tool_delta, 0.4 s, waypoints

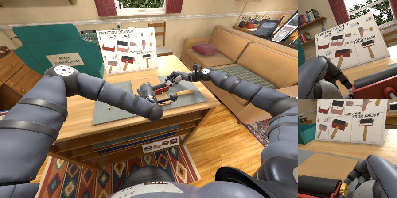R 119 412 497, -72 66 -22, -39 -11 91, 9, tips 14 31 124, 15 65 125, 7 43 68, -10 41 61, -21 40 55. L 1 410 435, 5 73 68, 41 61 -68, 1, tips 15 -36 124, 16 -59 125, 7 -45 65, -10 -42 58, -22 -41 52. Head -8 49. Camera 464, 0 75 67, 100 0 0

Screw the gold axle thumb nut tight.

R498502501553497560491t503512496i502490497m500500496r500501496l500500497 L499501502500500500499t502491497i502513495m500500500r500500500l500500500
